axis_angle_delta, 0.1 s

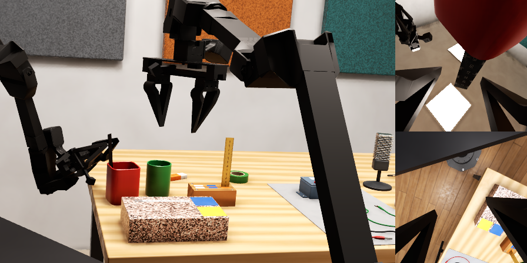R 289 -44 266, -4 -3 -100, 1 100 -3, 66. L 481 306 133, 22 -74 63, 96 28 0, 53. Camera -459 -618 451, 80 57 -21, 59 -80 8

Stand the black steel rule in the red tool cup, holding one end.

right position: 0.0 0.0 0.0; rotation: 0.89 -0.12 -0.44 0.1
left position: 0.0 0.0 0.0; rotation: 0.55 0.84 -0.04 0.1; gripper: 5.6
